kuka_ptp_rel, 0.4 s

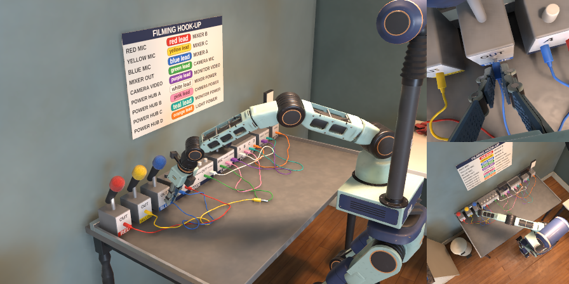R joints -49 62 -20 61 -3 37 45, 665 410 57, 49 0 -87, 0 -100 0, 13. Torso joints 333. Base. Camera -369 1453 899, 57 -73 -39, -79 -61 -3

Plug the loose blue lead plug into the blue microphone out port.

PTP_REL {A1 1.11, A2 1.25, A3 0.41, A4 -2.80, A5 0.19, A6 1.29, A7 -0.73}
GRIP(0.5)
